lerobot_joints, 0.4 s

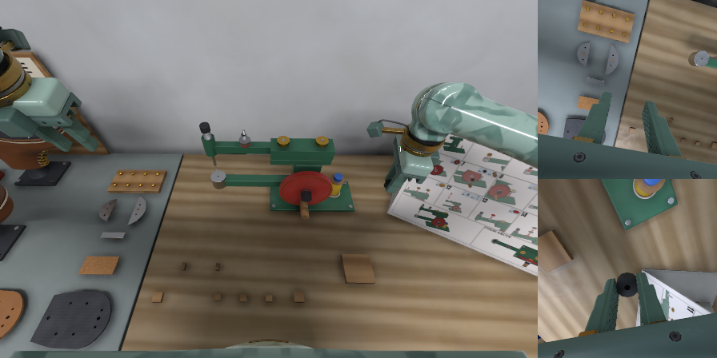R joints 73 55 -76 103 111 -108 5, 460 -291 163, -1 0 -100, 97 -23 0, 22. L joints 105 72 -87 120 126 -111 83, 428 336 322, 21 0 -98, 0 -100 0, 37. Torso joints 375. Base. Head 0 52. Camera 129 0 604, 61 0 -79, 0 -100 0
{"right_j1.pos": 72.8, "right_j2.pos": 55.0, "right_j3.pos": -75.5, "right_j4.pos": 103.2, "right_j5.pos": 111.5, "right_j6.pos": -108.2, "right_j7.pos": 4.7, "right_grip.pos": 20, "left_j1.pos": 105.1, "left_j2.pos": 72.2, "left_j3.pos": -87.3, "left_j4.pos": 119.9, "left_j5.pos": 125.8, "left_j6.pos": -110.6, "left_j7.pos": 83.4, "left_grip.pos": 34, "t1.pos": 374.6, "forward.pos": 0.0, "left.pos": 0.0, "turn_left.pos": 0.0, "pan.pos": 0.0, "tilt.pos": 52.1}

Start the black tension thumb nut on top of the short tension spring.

{"right_j1.pos": 81.1, "right_j2.pos": 48.3, "right_j3.pos": -74.3, "right_j4.pos": 103.5, "right_j5.pos": 123.0, "right_j6.pos": -120.1, "right_j7.pos": -10.9, "right_grip.pos": 11, "left_j1.pos": 105.1, "left_j2.pos": 72.2, "left_j3.pos": -87.3, "left_j4.pos": 119.9, "left_j5.pos": 125.8, "left_j6.pos": -110.5, "left_j7.pos": 83.4, "left_grip.pos": 34, "t1.pos": 374.6, "forward.pos": -0.1, "left.pos": -0.1, "turn_left.pos": 0.0, "pan.pos": 0.0, "tilt.pos": 52.1}
